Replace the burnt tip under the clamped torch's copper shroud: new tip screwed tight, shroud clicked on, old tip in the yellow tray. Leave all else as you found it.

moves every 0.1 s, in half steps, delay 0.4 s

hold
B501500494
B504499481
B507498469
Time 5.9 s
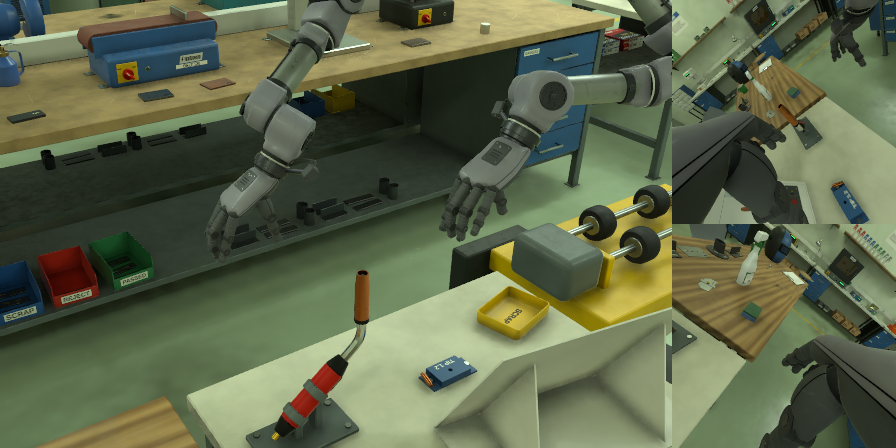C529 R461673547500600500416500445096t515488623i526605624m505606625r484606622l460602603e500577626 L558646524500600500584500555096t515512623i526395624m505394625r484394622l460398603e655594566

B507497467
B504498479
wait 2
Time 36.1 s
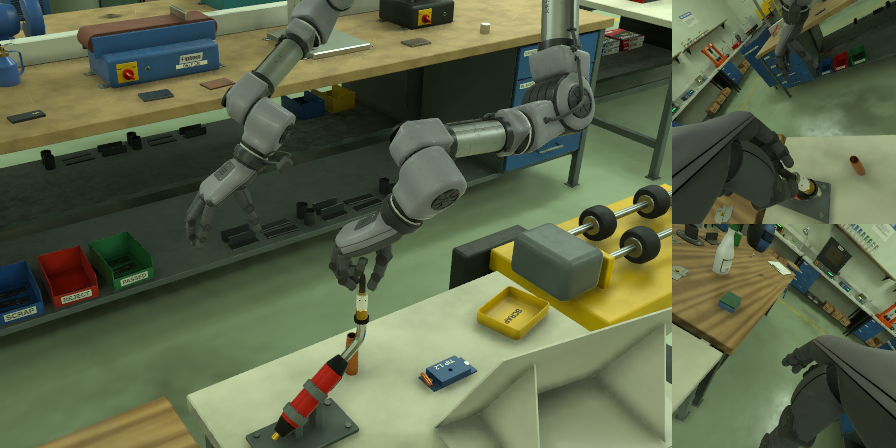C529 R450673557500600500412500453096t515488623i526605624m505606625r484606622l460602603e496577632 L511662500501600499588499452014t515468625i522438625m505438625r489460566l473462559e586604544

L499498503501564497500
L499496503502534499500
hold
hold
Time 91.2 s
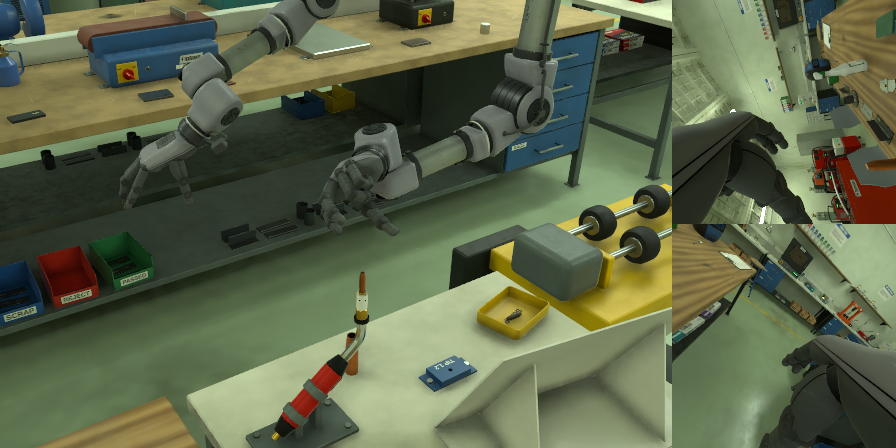C529 R415666576485599500407485467096t515488623i526605624m505606625r484606622l460602603e488582643 L511631498541537417578534553077t515500626i524411625m505407625r489460566l473462559e581621589

L498540496529432544500t500492499i499511500m500511500
L503558496523434546500t500490500i499511500m500511500
L505570497518434549500t500489500i500505500m500511500
L508574498511434553500t500489500i500505500m500505500
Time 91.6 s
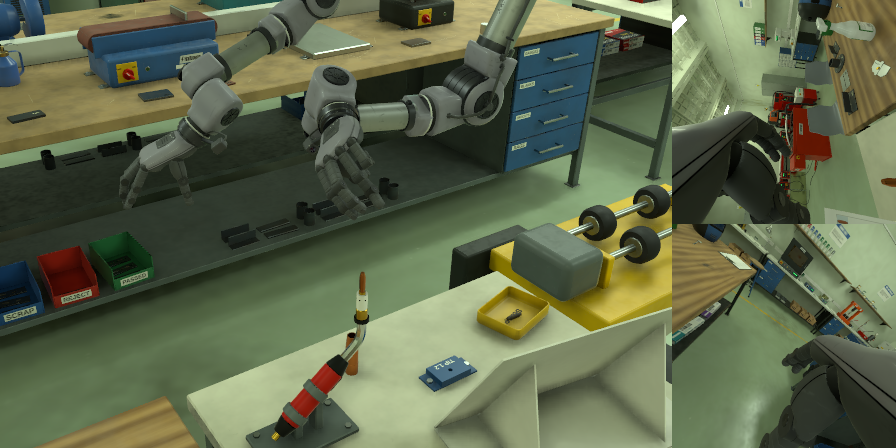C529 R415666575484599500407485467096t515488623i526605624m505606625r484606622l460602603e488582643 L511628499557568454539526588060t515496625i523423625m505419625r489460566l473462559e563616586

L509572500505436554500t500489500m500505500
L509566500498436554500t500489500m500503500
L507556501493434550500t500498499i500502499m500503499
L505538502492428532500t501489497i499507498m500507497r500500498l500500499
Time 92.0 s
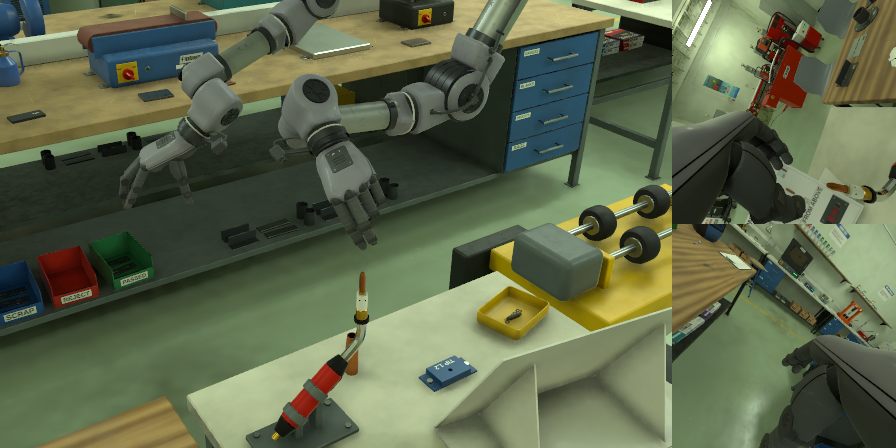C529 R414666575484599500407485467096t515488623i526605624m505606625r484606622l460602603e488582643 L511645500535593496476513596034t515482624i522434625m505434625r489460566l473462559e554609574

L501522502493422513500t500498500i500500501m500501500r500500501l500500501
L496510497497424504500t500498501i500498501m500499501r500500501
L499508498500432500500i500497501r500500501l500500501
L502508499499446498500t501491497i500505498m500504498r500500498l500500498
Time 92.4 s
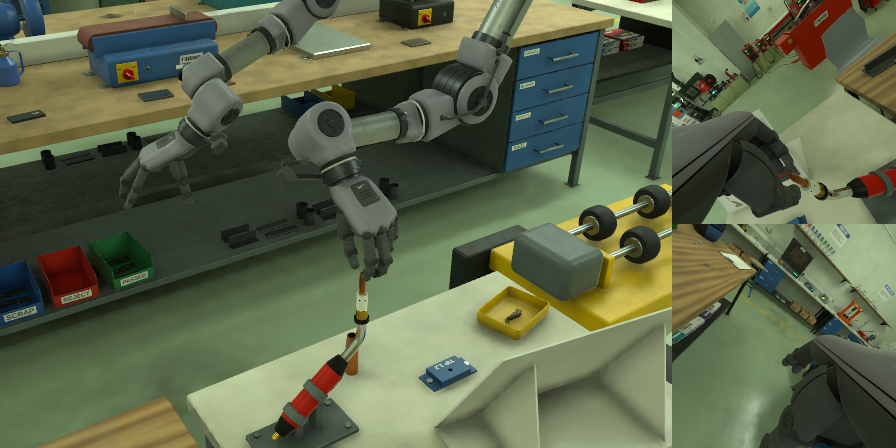C529 R415666576485599500407485467096t515488623i526605624m505606625r484606622l460602603e488582643 L512658501502600501429500570020t515473623i522438624m505438624r489460566l473462559e555609570

L501506502500460500500t500498500i500499500m500499500r500500499l500500499
L500504500500472500500i500499500r500500501
L499502498500480500500i500497501r500500501l500500501
L500502500500490500500
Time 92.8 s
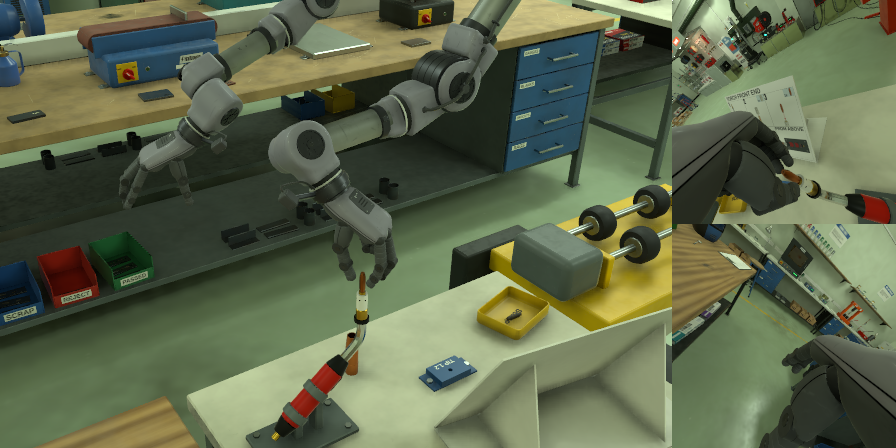C529 R414666575484599500407485467096t515488623i526605624m505606625r484606622l460602603e488582643 L511660500500600500404500527017t515470624i522438625m505438625r489460566l473462560e545599563

Lt500501500
L500500500
hold
Lt500498500i500502500m500501500
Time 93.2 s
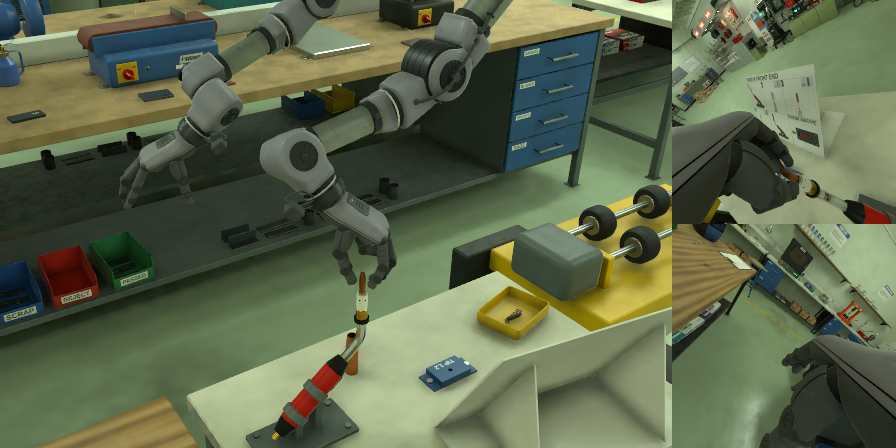C529 R414666575484599500407485467096t515488623i526605624m505606625r484606622l460602603e488582643 L511660500500600500401500512018t515469624i522437625m505437625r489460566l473462559e542596560

L500500500500498500500t500496500i499505500m500505500
Lt500496500i499505500
Lt500496500i499506500m500505500
L500500500500502500500t500496500i499506500m500505500
Lt500496500i499506500m500505500
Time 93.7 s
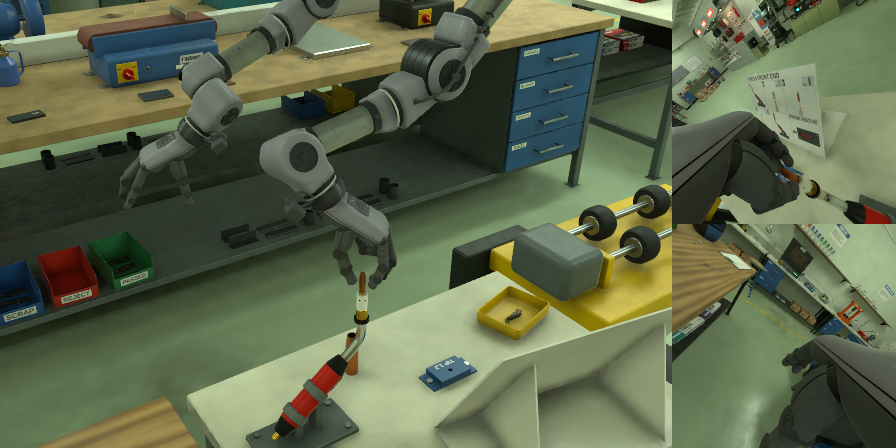C529 R415666575485599500407485467096t515488623i526605624m505606625r484606622l460602603e488582643 L511661501500600500401500511015t515468624i522439626m505438625r489460566l473462560e542595559

Lt500501500i500502499m500505500
Li500501499m500505500
Lt501489497i499508497m500503498r500500499l500500499
Lt502478492i499514495m500507495r500500497l500500497
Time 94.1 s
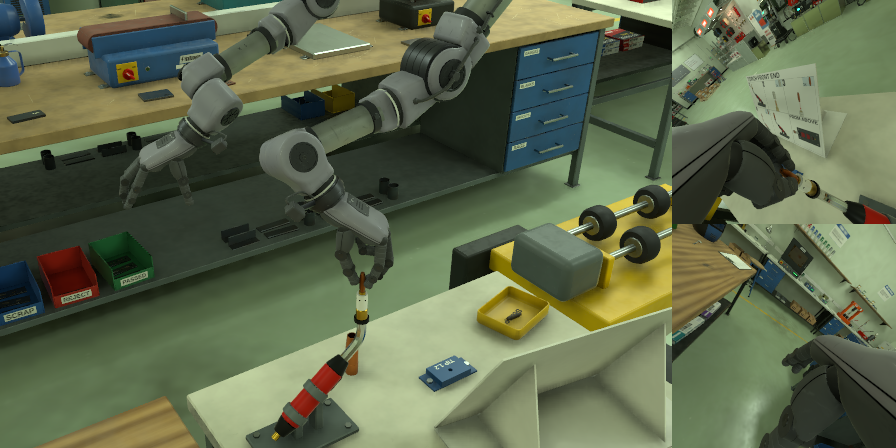C529 R415666575485599500407485467096t515488623i526605624m505606625r484606622l460602603e488582643 L511661500500600500401500511006t515465624i521444626m505444625r489460566l473462560e542595559

L498500501500508500500t503475490i499516494m500508494
L500500500500548500500t502481493i499513495m500505497r500500497
L501502502501592502500t503481492i499515494r500500497l500500498
L501500502501612502500l500500498
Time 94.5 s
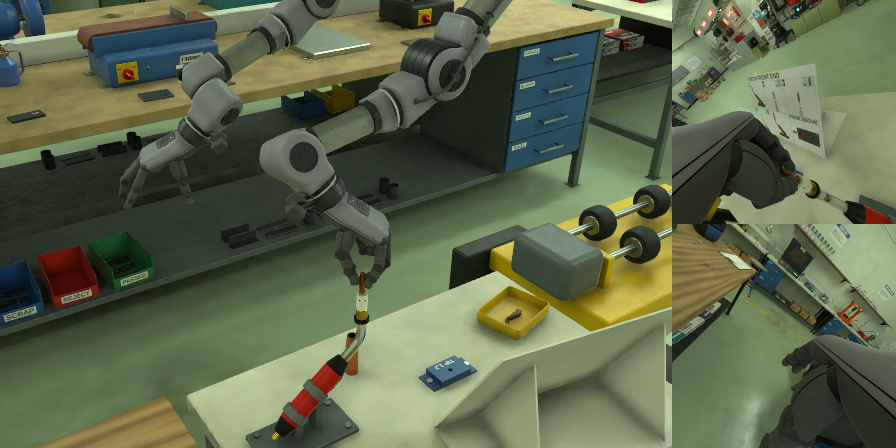C529 R414666575485599500407485467096t515488623i526605624m505606625r484606622l460602603e488582643 L511661500500600500401500511001t515463624i521445626m505449624r489460565l473462558e542595559

L501500502500614500500t503478491i499517493m500506497r500500497l500500498
L503500501497616499500t503476489i499518492m500507496r500499497l500500498
L502500499498614501500t503475489i498519492l500499498
L502500499500616500500r500499498l500499498
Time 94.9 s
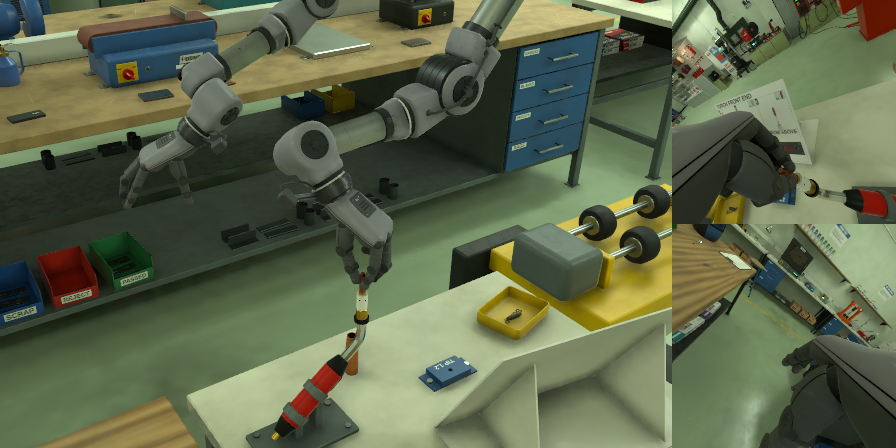C529 R415666575485599500407486467096t515488623i526605624m505606625r484606622l460602603e488582643 L511661500499600501422499563000t515462624i521445626m505450623r489460561l473462555e553608569

L502500499500616500500r500499498l500499498
L502500499501616502500
L502500499501616502500
L500500500501614502500m500506497r500499499l500499499
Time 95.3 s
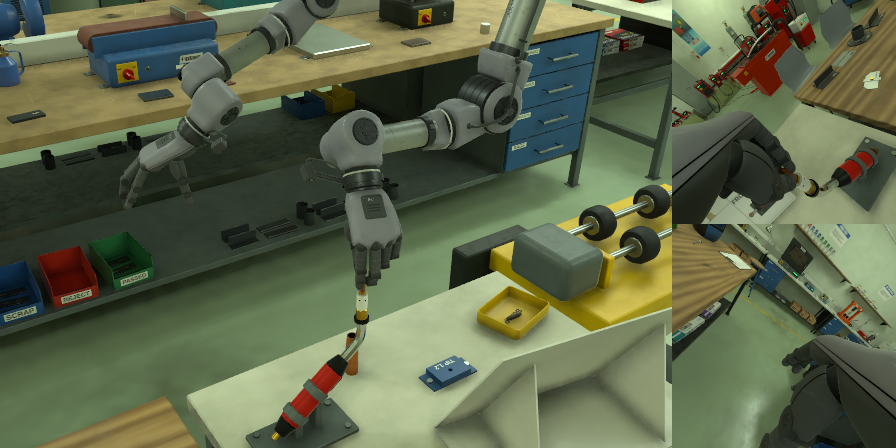C529 R415666576485599500407486467096t515488623i526605624m505606625r484606622l460602603e488582643 L511661501500600501487499599000t515461624i521445626m505450623r488459558l473462553e569616576

L500500500501616502500
L500502500501614502500
L499502498501618502500
L499500498503618501500
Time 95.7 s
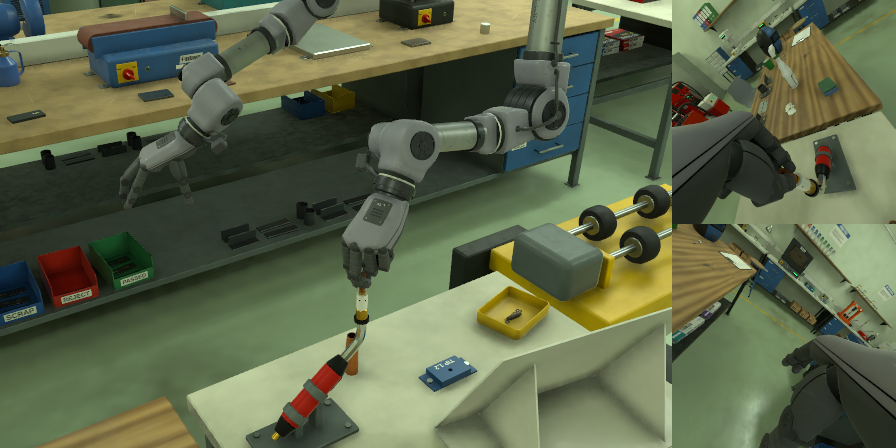C529 R415666575485599500407485467096t515488623i526605624m505606625r484606622l460602603e488582643 L511661501501600500567499574000t515461624i521446626m505450623r488458557l473461552e589618570

L500500500503614501500
L499500498503614501500t504474488i498519491m500505498
L499500498503614501500
L497500499502608499500
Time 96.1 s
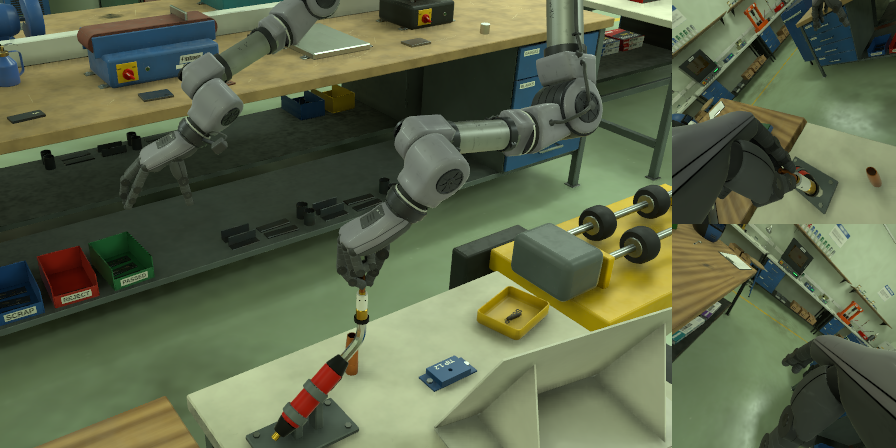C529 R415666575484599500407485467096t515488623i526605624m505606625r484606622l460602603e488582643 L511661501501600499599499485000t515462624i521446626m505451623r488457556l472460551e594608548

L497500499502602499500
L496500502502574499500
L497498504502532499500
hold
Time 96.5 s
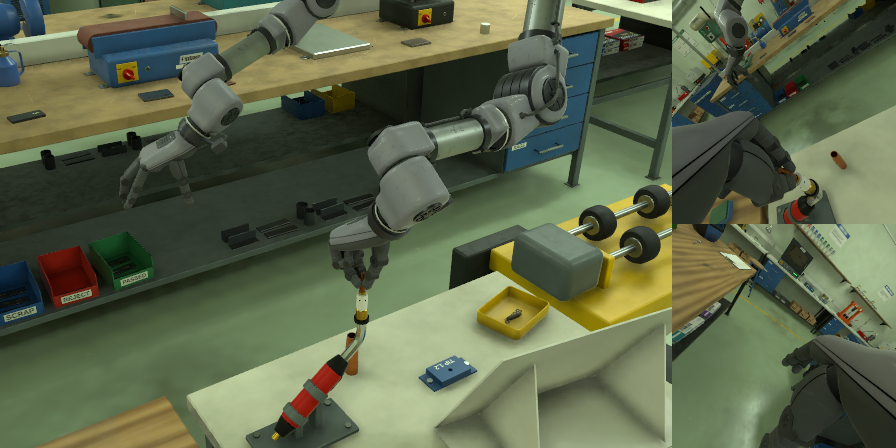C529 R415666575484599500407485467096t515488623i526605624m505606625r484606622l460602603e488582643 L511661500500600499556499417000t515461623i521445626m505451623r488457556l472460551e571598540

hold
Lt504476489m500503498
Lt502488496i499509497m500502499
Lt500501500i500499500m500500501
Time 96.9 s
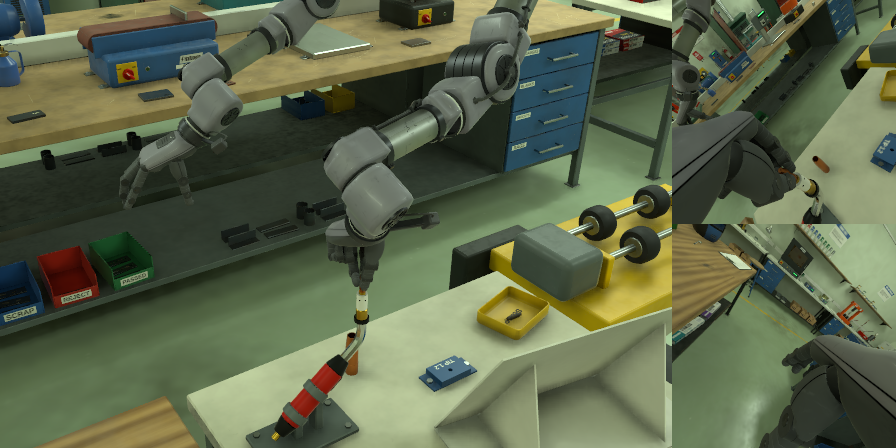C529 R415666575484599500407485467096t515488623i526605624m505606625r484606622l460602603e488582643 L511661500500600500525500403000t515461624i521446626m505451623r488457556l472460551e557590538

Lm500499500
L499500503500494500500
L500502500499460498500t500499500i500499500m500498500
L502502499500424500500t500500499m500497500
L503502501500404500500t500504499i501495499m500493500r500500501l500500501
L501500502500390500500t500506500i501493499m500490501r500501505l500501504
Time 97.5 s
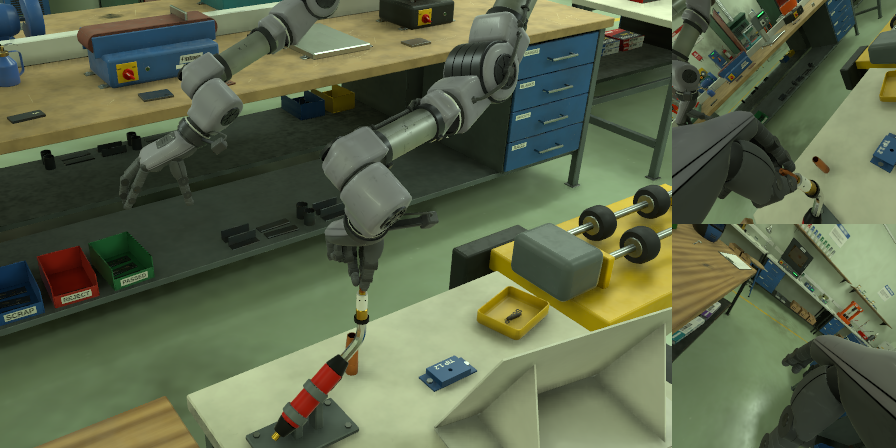C529 R415666575485599500407485467096t515488623i526605624m505606625r484606622l460602603e488582643 L511661500500600500525500403002t515464624i521444626m505451624r488457556l472460551e557590538

L501500502499386503500t500504501i501494499m500489502r500503506l501502505
L501500502499384503500t500501501i500498500m500494502r500502507l501502506
L498500501499384503500t500499500i500501500m500499500r500501505
L497500499499386503500m500501500r500500504l500500503
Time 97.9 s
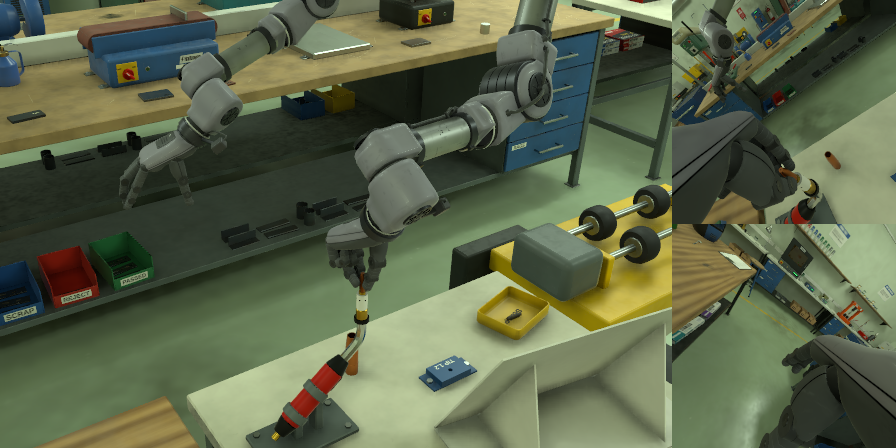C529 R415666575485599500407486467096t515488623i526605624m505606625r484606622l460602603e488582643 L511661500502600499575498433008t515466623i521441626m505445623r488457556l472460551e582603542

L499500498499384503500
L499500498498386501500
L498498501497384499500l500500501
L498500501497384499500
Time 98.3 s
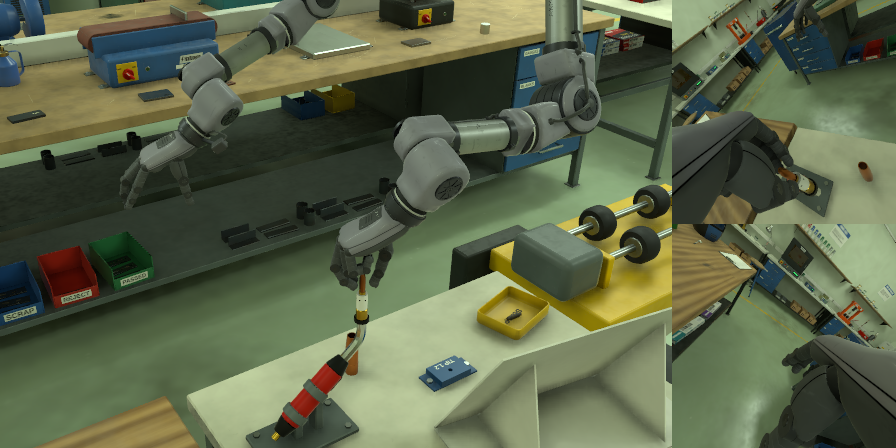C529 R415666575485599500407486467096t515488623i526605624m505606625r484606622l460602603e488582643 L511661501502600501599498515016t515468624i522438625m505438625r489460564l473462558e597612556

L497500499496386497500
L499500498498386496500
L497498499498384496500
L497498499498386496500
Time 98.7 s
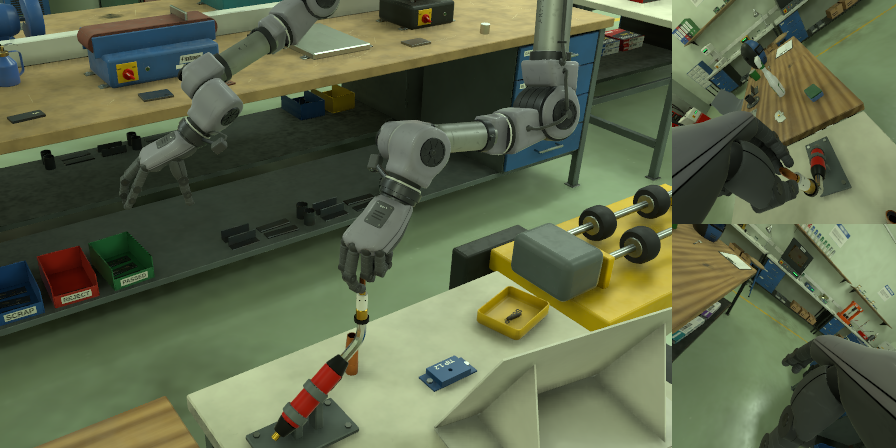C529 R415666576485599500407485467096t515488623i526605624m505606625r484606622l460602603e488582643 L511661501500600502552499585015t515468624i522438625m505438625r489460566l473462559e587618572

L497498499499386498500
L499498498499384498500
L499498498500386496500
L499498498501386497500
